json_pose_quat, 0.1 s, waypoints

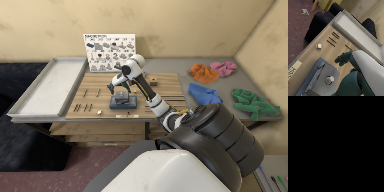R 463 -223 151, 0 0 -100, 64 77 -1, 90, tips 15 -6 125, 24 99 125, 7 100 125, -10 40 66, -21 39 59. Base. Head -41 53. Camera 48 -52 677, 45 -39 -80, -65 -76 0
{"arm": {"position": [0.463, -0.223, 0.151], "rotation": [0.002, -0.339, -0.941, 0.002], "gripper": 0.090, "thumb": [0.015, -0.006, 0.125], "index": [0.024, 0.099, 0.125], "middle": [0.007, 0.100, 0.125], "ring": [-0.010, 0.040, 0.066], "little": [-0.021, 0.039, 0.059]}, "base": [0.000, 0.000, 0.000], "head": [-0.710, 0.926]}

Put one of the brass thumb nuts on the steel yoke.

{"arm": {"position": [0.463, -0.222, 0.150], "rotation": [-0.001, -0.343, -0.939, -0.001], "gripper": 0.087, "thumb": [0.015, -0.007, 0.124], "index": [0.021, 0.101, 0.125], "middle": [0.005, 0.085, 0.122]}, "head": [-0.697, 0.922]}
